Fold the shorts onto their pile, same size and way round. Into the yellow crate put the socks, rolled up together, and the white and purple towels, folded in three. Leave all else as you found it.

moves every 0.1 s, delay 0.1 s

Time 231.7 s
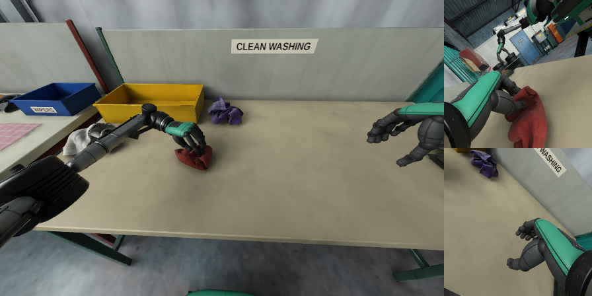C543 R598556311500600500495500600059t515510624i521584626m504584626r488585622l472587609e628510207 L479589343554581475427559534009t516468625i522444627m503443626r487445623l471446610e420558287 E503532

L493498503504500508500t500517499i499480498m501486499r501486499
L494498503504500508500t500510500m500488500r501491499
L494499502504500509500t500503500m500493500r501494499l501497499
L495499502504500509500i500499500e493490500
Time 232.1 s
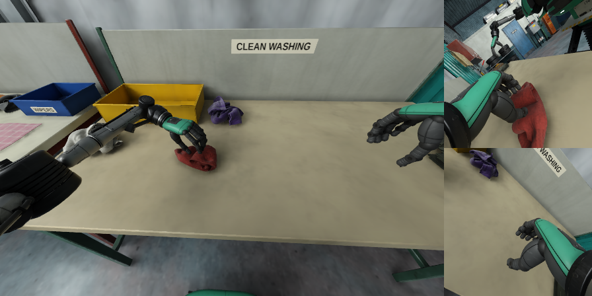C543 R598556311500600500495500600059t515510624i521584626m504584626r488585622l472587609e628510207 L476589344544588480421548537046t515485624i521423625m504425625r487425622l473421610e418555287 E503532

L496499502504500508500t500499500m500499500e493490500
L496499502504500508500e495491500
L497499501504500508500
L498499500505500508500
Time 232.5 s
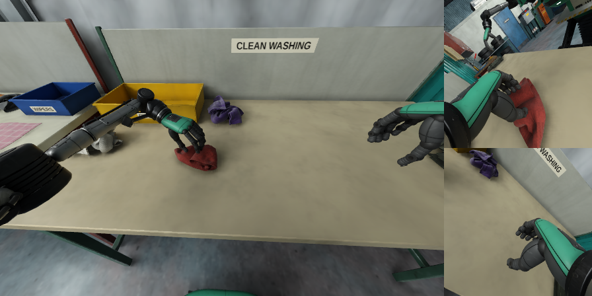C543 R598555311500600500495500600059t515510624i521584626m504584626r488585622l472587609e628510207 L474588345533593485415536539046t515484624i521423625m504422625r488422621l473421609e416551287 E503532

L499499500505500509500
L499499500504500509500
L499498501504500508500
L499498500504500508500
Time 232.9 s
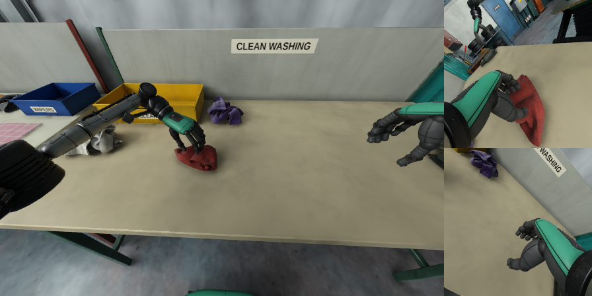C543 R598556311500600500495500600059t515510624i521584626m504584626r488585622l472587609e628510207 L473589345521597490412523541046t515484624i521423625m504422625r488422621l473421609e414548287 E503532

L500498500504500508500
L501498499504500508500
L501498500503500505500
L500499500
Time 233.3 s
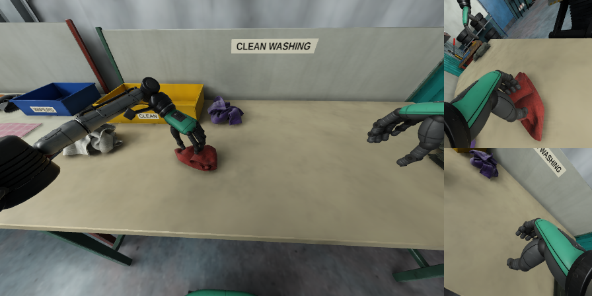C543 R598556311500600500495500600059t515510624i521584626m504584626r488585622l472587609e628510207 L473588346510599496410511542046t515484624i521423625m504422625r488422621l473421609e413546287 E503532

hold
hold
L500498499500499502500t500505500i500495500m500495500r500495500l500494500
L501495498501497503500t500511500i500489500m500489500r500489500l500491500
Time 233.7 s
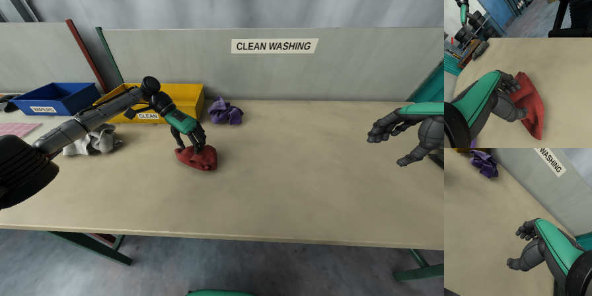C543 R598556311500600500495500600059t515510624i521584626m504584626r488585622l472587609e628510207 L473588346509599496410510542046t515484624i521423625m504422625r488422621l473420609e413546287 E503532

L503492497502496505500
L504491496503495507500t500507500
L506490495503495508500l500498500
L506491495503494509500i500499500l500498499
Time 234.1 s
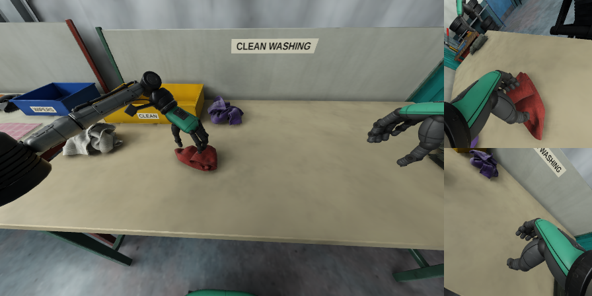C543 R598556311500600500495500600059t515510624i521584626m504584626r488585622l472587609e628510207 L474585345501600500407501536068t515494625i521412625m504412625r488411621l473411609e411544286 E503532

L507493496503495508500l500498499
L508496496503496506500
L509499495502498504500
L510500495501499503500e502495502
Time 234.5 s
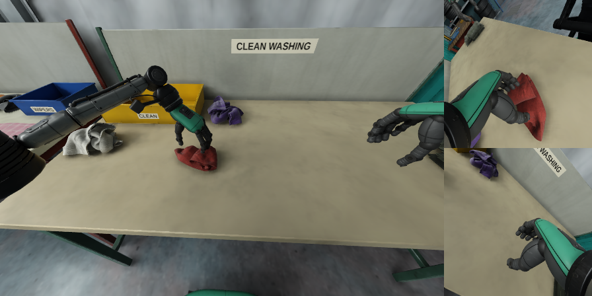C543 R598556311500600500495500600059t515510624i521584626m504584626r488585622l472587609e628510207 L476583343491600503405490530069t515495624i521411625m504412625r488411621l473412610e411541286 E503532

L513501496
L515502496500500501500
L515502495501500501500
L514502495501500501500
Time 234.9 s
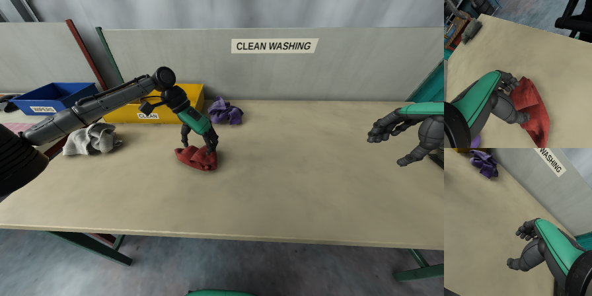C543 R598556311500600500495500600059t515510624i521584626m504584626r488585622l472587609e628510207 L481583342488599504405488530069t515495624i521411625m504412625r488411621l473413610e412540287 E503532

L512502496501500501500
L511503497500500502500
L510505497501500505500
L509506497503500508500
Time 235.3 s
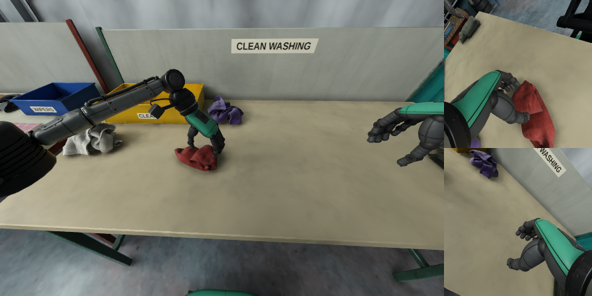C543 R598556311500600500495500600059t515510624i521584626m504584626r488585622l472587609e628510207 L486584340486599505406485529069t515495624i521411625m504412625r488411621l473413610e415540289 E503532

L507508497504500510500
L507510497504500511500
L505512498503500511500
L504512499503500510500
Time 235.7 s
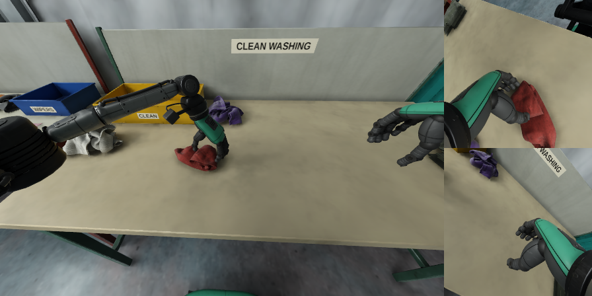C543 R598556311500600500495500600059t515510624i521584626m504584626r488585622l472587609e628510207 L489588339471595509409470528069t515495624i521411625m504412625r488411621l473413610e419539291 E503532

L502511500503500507500
L501510499502500504500
L499508499501500502500
L499506500e500498500
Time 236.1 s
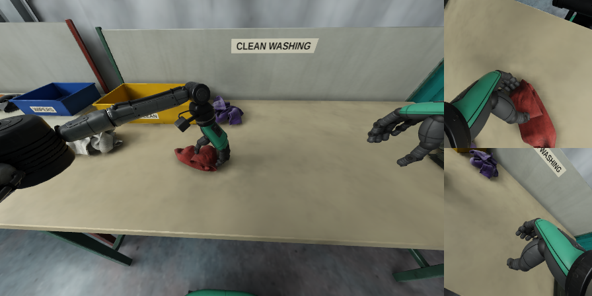C543 R598556311500600500495500600059t515510624i521584626m504584626r488585622l472587609e628510207 L489593339463592512412461527069t515495624i521411625m504412625r488411621l473413610e422539292 E503532

hold
hold
L500500499
hold
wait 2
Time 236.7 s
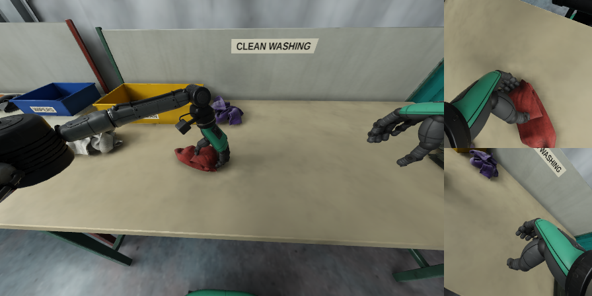C543 R598556311500600500495500600059t515510624i521584626m504584626r488585622l472587609e628510207 L489594339462592512412461527069t515495624i521411625m504412625r488411621l473413610e422539292 E503532

L499500500500500502500t500495500i500505500m500505500r500505500l499502500
L498499501501500503500l499502500
L498499501501500503500i500505500m500505500r500505500l499500499
L498499500501500503500t500496500i500505500m500505500r500505500l499497498
L498500500501500503500t500496500i500505500m500505500r500505500l499497498
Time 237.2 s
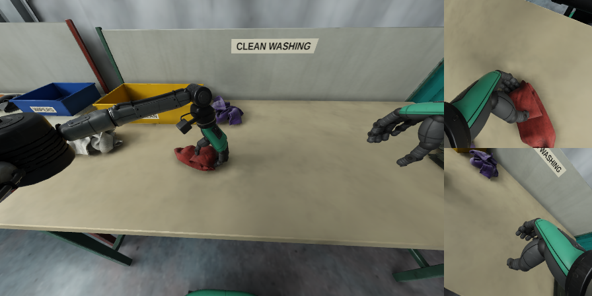C543 R598556311500600500495500600059t515510624i521584626m504584626r488585622l472587609e628510207 L488594340460591513413458527060t515491624i521416625m504416625r488416621l473418611e423538292 E503532

L498499501501500503500t500496500i500505500m500505500r500505500l499496498
L498499501501500503500t500496500i500505500m500505500r500505500l499492498
L498499501501500504500t500496500i500505500m500505500r500505500
L498499500502500504500t500496500i500505500m500505500r500505500
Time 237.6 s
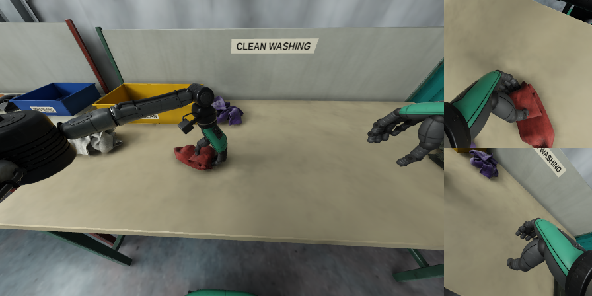C543 R598556311500600500495500600059t515510624i521584626m504584626r488585622l472587609e628510207 L487593340456589514415454526050t515487625i521422625m504422625r488422622l473416611e424537293 E503532

L498499500502500503500t500496500i500505500m500505500r500505500
L498499500501500503500t500496500i500505500m500505500r500505500
L498500501501500503500t500496500i500505500m500505500r500505500
L498500501501500503500t500496500i500505500m500505500r500505500
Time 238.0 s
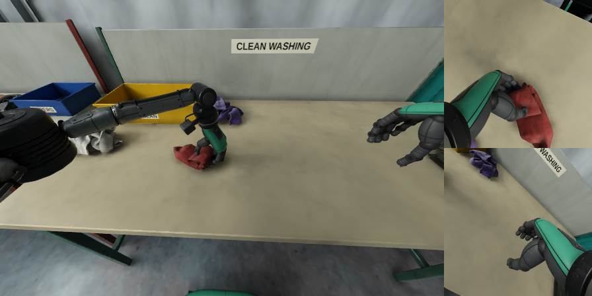C543 R598556311500600500495500600059t515510624i521584626m504584626r488585622l472587609e628510207 L486593340452586515418449525039t515482625i521428625m504429625r488428622l472410609e424536293 E503532

L498499500501500503500t500496500i500505500m500505500r500505500
L498499500501500503500t500495500i500505500m500505500r500505500
L498499500501500503500t500495500i500506500m500505500r500505500
L498499501501500503500t500495500i500506500m500505500r500505500
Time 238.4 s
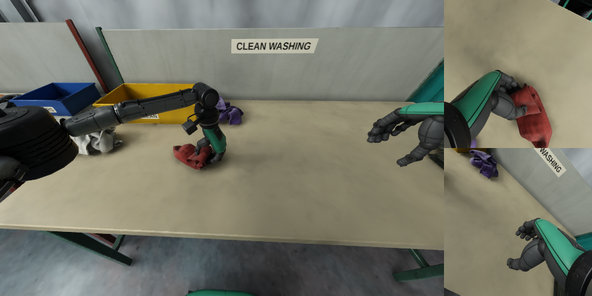C543 R598556311500600500495500600059t515510624i521584626m504584626r488585622l472587609e628510207 L485593341448584517420445525029t515478625i521433626m504435625r488434622l472410609e425536294 E503532

L498499501501500504500t500495500i500506500m500505500r500505500
L497500501501500504500t500495500i500506500m500505500r500505500
L497500500501500503500t500494500i500507500m500506500r500505500
L498499500501500503500t500494499i500508499m500506499r500505500
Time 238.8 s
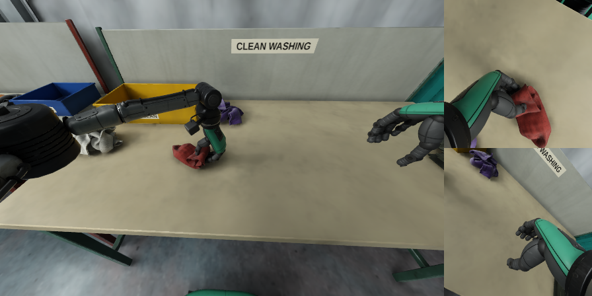C543 R598556311500600500495500600059t515510624i521584626m504584626r488585622l472587609e628510207 L484593341444581518423441524019t515474625i521439626m504440626r488440622l472410609e426535294 E503532

L498499500501500503500t499493499i500509499m500506499r500505500
L498499501501500503500t499495499i500509499m500506499r500505500
L498500501501500503500t499497499i500509498m500506499r500506500
L498499500501500503500i500509497m500506499r500506500
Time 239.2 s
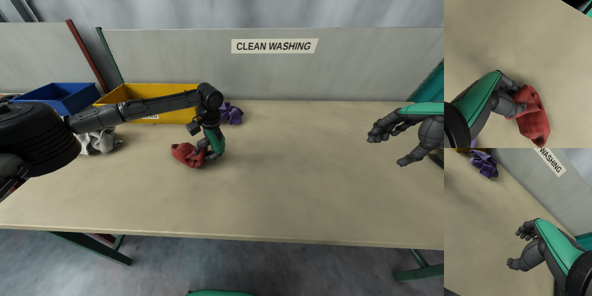C543 R598556311500600500495500600059t515510624i521584626m504584626r488585622l472587609e628510207 L483592341440578519425438523013t515473625i521445627m504445626r488446622l472410609e427534294 E503532

L498499500501500503500i500504499m500507499r500506499
L499499500501500502500t500492499i499504499m500501499
Lt501487497i499506498m500501498
Lt501482496i499510497m501503498
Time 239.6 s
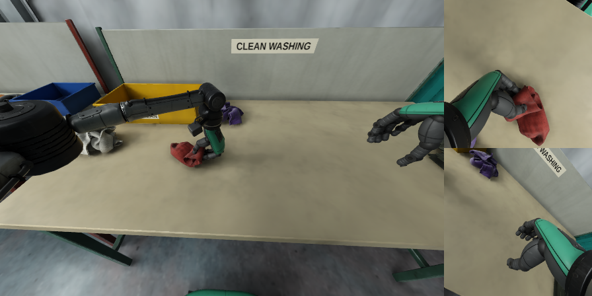C543 R598556311500600500495500600059t515510624i521584626m504584626r488585622l472587609e628510207 L483592341437575520428434522013t515476625i521447626m504449626r488452622l472410609e428534294 E503532

Lt501482495
hold
Lm500504498
Li499508497
L499499500500500499500
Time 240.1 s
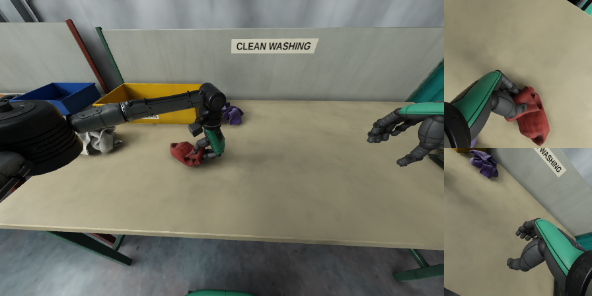C543 R598556311500600500495500600059t515510624i521584626m504584626r488585622l472587609e628510207 L483592341437575520428434522010t516474625i522449626m504449626r488452622l472410609e428534294 E503532

L499498500499500497500
L499497500498500495500
L499496500497500493500
L498494500497501491500
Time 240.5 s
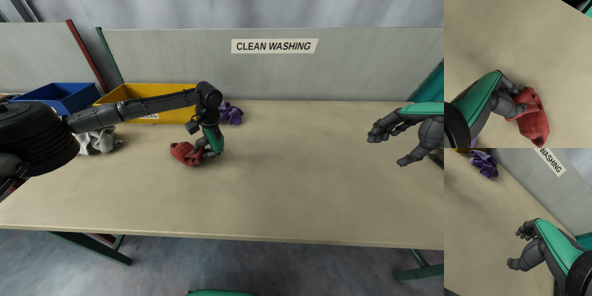C543 R598556311500600500495500600059t515510624i521584626m504584626r488585622l472587609e628510207 L482592341441579518425438523010t516475625i521450625m504449626r488452622l472410609e427534294 E503532

L497493500496501489500
L497494501496500488500
L497494501496500488500
L497495501496500488500
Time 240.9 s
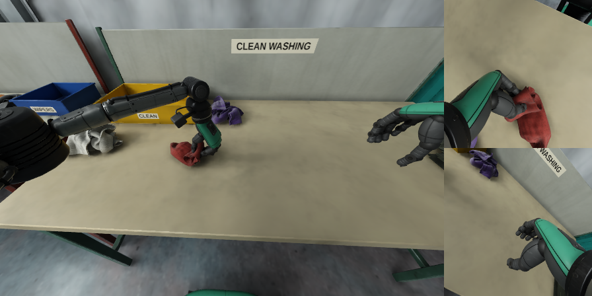C543 R598556311500600500495500600059t515510624i521584626m504584626r488585622l472587609e628510207 L482589342454588515416452526010t516474625i521450625m504449626r488452622l472410609e422536292 E503532

L497495501496500488500
L497496501496500489500e489502495
L497495501496501489500
L497496501496501489500
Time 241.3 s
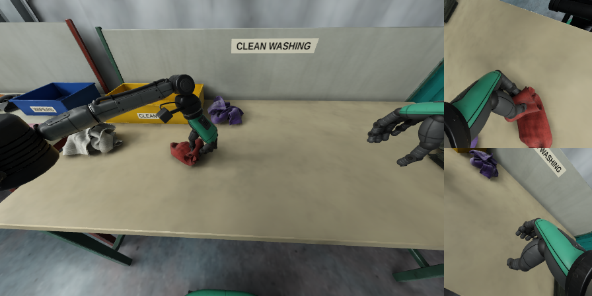C543 R598555311500600500495500600059t515510624i521584626m504584626r488585622l472587609e628510207 L482588342469595510410468529010t516474625i521450626m504449626r488452622l472410609e417537290 E503532

L497496501496500488500
L496497501496500488500
L496496501496501488500
L496497501496501488500
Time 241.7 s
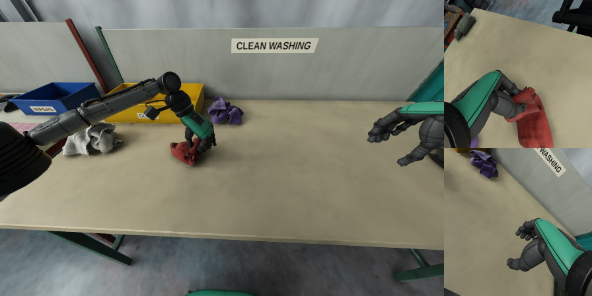C543 R598555311500600500495500600059t515510624i521584626m504584626r488585622l472587609e628510207 L481586342485599505406485531010t516474625i521450626m504449626r488452622l472410609e413540288 E503532

L496497501496500488500
L496498501495501489500
L495498501495501489500
L496499501496501488500
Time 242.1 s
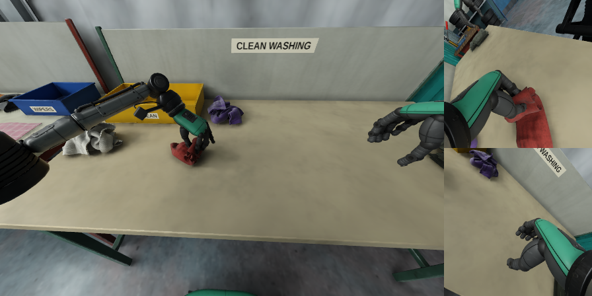C543 R598555311500600500495500600059t515510624i521584626m504584626r488585622l472587609e628510207 L480585342502600499405502533010t516474625i521450625m504449626r488452622l472410609e411543286 E503532

L496500501496500488500
L496500502496501488500
L496500502496501489500
L496501501496501489500
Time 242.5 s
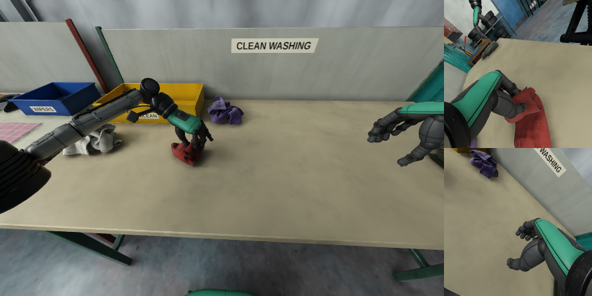C543 R598555311500600500495500600059t515510624i521584626m504584626r488585622l472587609e628510207 L479585343519598494408520533009t516474625i521450625m504449626r488452622l472410609e410547285 E503532

L496500501495501489500e501505499
L496501501495501488500
L496500502496501488500
L496502501496501489500
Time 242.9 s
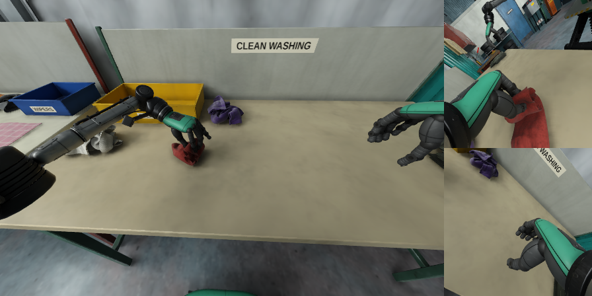C543 R598555311500600500495500600059t515510624i521584626m504584626r488585622l472587609e628510207 L478586343534593488413536532009t516474625i521450625m504449626r488452622l472410609e410550284 E503532

L495501502495500489500
L495502502495501489500
L494502502496501488500
L494503502496501489500
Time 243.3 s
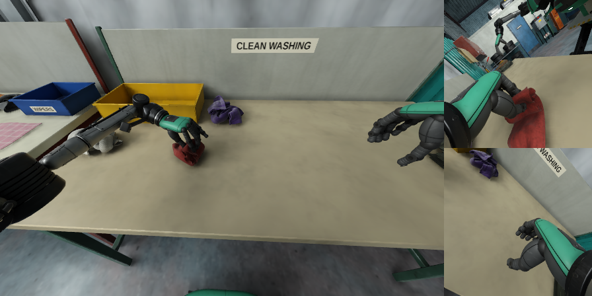C543 R598555311500600500495500600059t515510624i521584626m504584626r488585622l472587609e628510207 L476586344548586482420552530009t516473625i521450626m504449626r488452622l472410609e412554284 E503532

L494504503495501489500
L494505503496501491500
L494505502498500495500
L494504501
